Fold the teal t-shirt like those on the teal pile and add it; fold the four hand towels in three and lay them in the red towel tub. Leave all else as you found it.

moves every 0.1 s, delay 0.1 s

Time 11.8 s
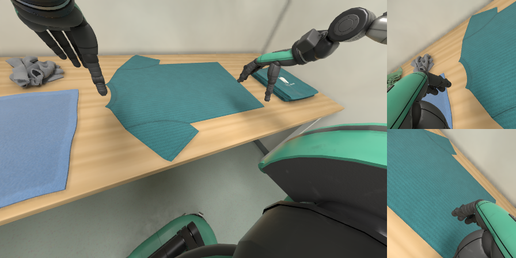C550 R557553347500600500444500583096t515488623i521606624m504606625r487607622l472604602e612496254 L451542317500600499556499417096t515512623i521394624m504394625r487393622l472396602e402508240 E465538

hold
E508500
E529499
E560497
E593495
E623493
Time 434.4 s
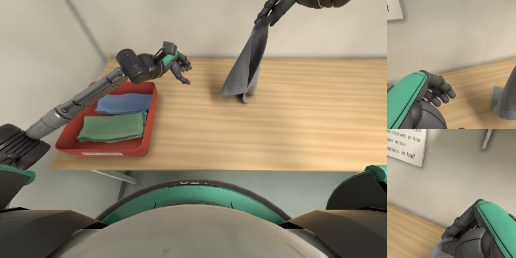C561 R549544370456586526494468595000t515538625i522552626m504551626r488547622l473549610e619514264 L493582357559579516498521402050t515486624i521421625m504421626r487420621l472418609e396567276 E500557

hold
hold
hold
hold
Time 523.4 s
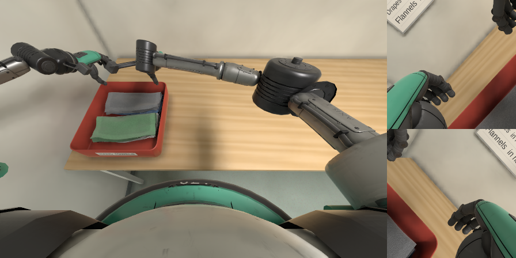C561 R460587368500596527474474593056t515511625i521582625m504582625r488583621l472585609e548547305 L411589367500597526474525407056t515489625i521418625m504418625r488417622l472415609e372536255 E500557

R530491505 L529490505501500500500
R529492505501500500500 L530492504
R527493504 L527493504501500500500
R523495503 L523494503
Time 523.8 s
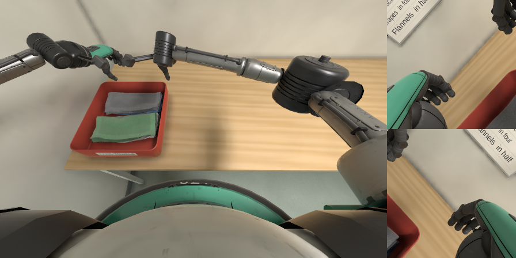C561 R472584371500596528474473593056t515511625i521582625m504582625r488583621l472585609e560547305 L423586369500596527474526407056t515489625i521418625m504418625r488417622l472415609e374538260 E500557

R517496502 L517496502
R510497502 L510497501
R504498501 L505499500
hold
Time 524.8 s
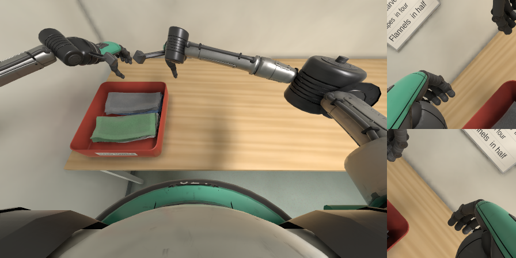C561 R477583371500596527474473593056t515511625i521582625m504583625r488583621l472585609e564547304 L428585370500596527474526407056t515489625i521418625m504418625r488417622l472415609e376539263 E500557

R517498495t500484499i500515500m500516500r500514500l500512496 L513498495t500516500i500487501m500484500r500485500l501490497
R524497494500501500500t500483499i500516500m500516500r500513500l501509496 L519497494500499500500t500517499i500483500m500483500r500484500l500488495
R531497492m500511500r500508500 L525497493r500488500l499489495
R535496491499501500500r500507500l499507497 L528497492
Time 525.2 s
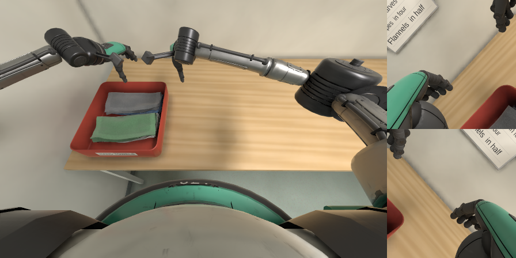C560 R485582369500596528475473593094t515493624i521602625m504601625r488599622l473598606e570547303 L435584368500596528474527407093t515507624i521400625m504399626r487399622l473401605e376540264 E500557

R537496491l499504498 L528496491499499500500
R536496491r500503500 L528496491
R536497491499501500500e533495485 L528496492
R536496491e532493484 L529496491
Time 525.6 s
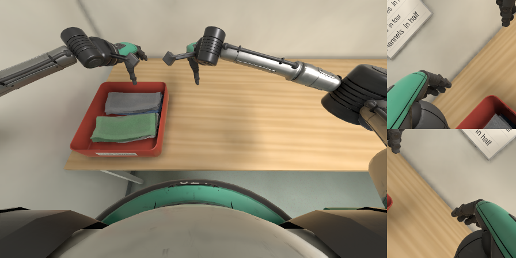C561 R500581365500596527475474593096t515489623i521604625m504604625r488605622l472603603e584547298 L446582364500596527475526407096t515510624i521396625m504396626r487395622l472398603e379542268 E500557

R536495491 L528496491499499499500e509502514
R536496491 L528496491e510502515
R536496491499501500500 L528496492
R536497491 L529497491
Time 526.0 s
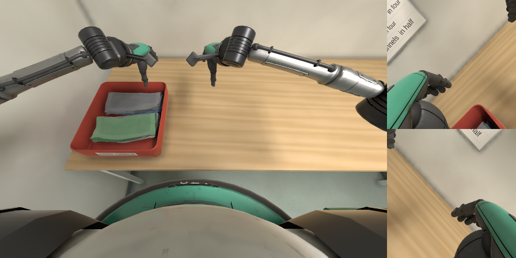C560 R517579361500596526477474594096t515489623i521604625m504604625r487605622l472603603e600544288 L459581360500597526476525406096t515510624i521396625m504396626r487395622l472398603e383544275 E500557

R536496491 L529496491499499500500
R536496491499501500500 L529496491
R536496490 L528496492
R536496490 L528496492500499500500
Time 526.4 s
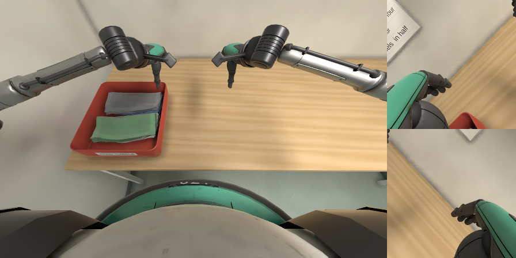C560 R532578357500597525478475594096t515489623i521604625m504604625r487605622l472603603e611542277 L471579357500597525477525406096t515510624i521396625m504396626r487395622l472398603e390547282 E500557

R536496491 L528496491
R536496491499501501500 L528496491e518501517
R533496492 L525497492499500500500
R528497493 L522497494
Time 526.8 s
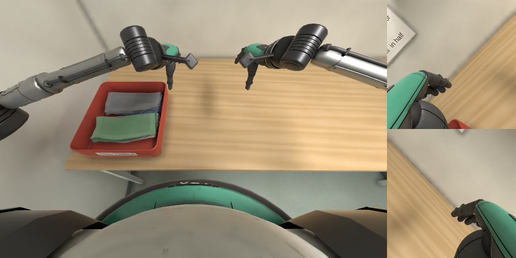C561 R545576354500597525479476595096t515489623i521604625m504604625r487605622l472603603e618538267 L482578354500597525478525406096t515510624i521396625m504396626r487395622l472398603e395548287 E500557

R519498495 L515498495
R512499497 L509499497
R505499499 L504499499500500499500
hold
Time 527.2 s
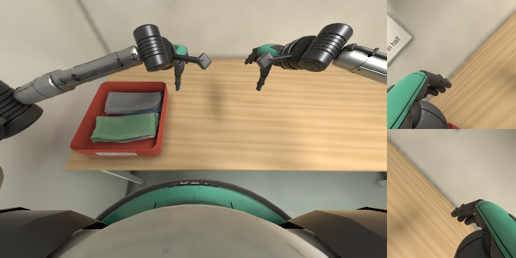C561 R552575352500597525479476595096t515489623i521604625m504604625r487605622l472603603e621536259 L487577352500597525478524405096t515510624i521396625m504396626r487395622l472398603e400549292 E500557

R500499500
hold
L500500499
hold
hold
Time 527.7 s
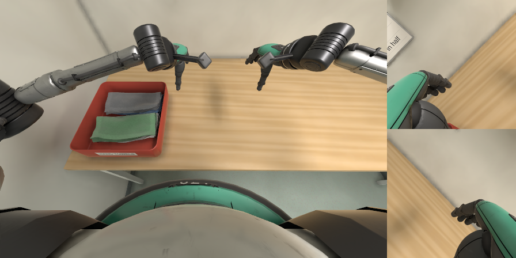C561 R552575352500597525479476595096t515489623i521604625m504604625r487605622l472603603e622535259 L488577352501597525479524405096t515510624i521396625m504396626r487395622l472398603e401549291 E500557

hold
hold
hold
hold
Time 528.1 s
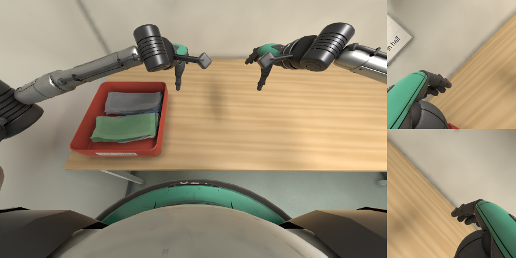C561 R552575352500597525479476595096t515489623i521604625m504604625r487605622l472603603e622535259 L488577352501597525479524405096t515510624i521396625m504396626r487395622l472398603e401549291 E500557

hold
hold
hold
hold
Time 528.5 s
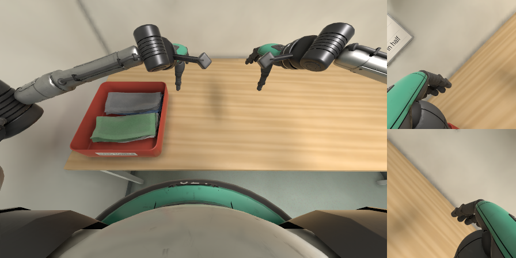C561 R552575352500597525479476595096t515489623i521604625m504604625r487605622l472603603e622535259 L488577352501597525479524405096t515510624i521396625m504396626r487395622l472398603e401549291 E500557

done
